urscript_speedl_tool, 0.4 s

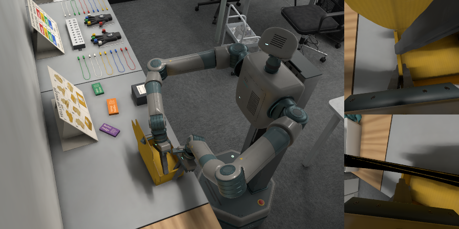R 23 1336 806, 18 86 -48, -38 51 77, 0. L 67 1405 820, -35 93 -15, -43 -2 90, 9. Base. Camera 1427, 3 75 66, 100 -4 0

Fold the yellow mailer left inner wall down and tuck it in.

speedl(in_tool([0.000, -0.001, 0.000, 0.00, 0.00, 0.00]), a=5) # right
rq_move(255) # right
speedl(in_tool([0.000, -0.001, 0.000, -0.01, 0.00, 0.00]), a=5) # left
rq_move(207) # left
set_base([0.000, 0.000, 0.000])
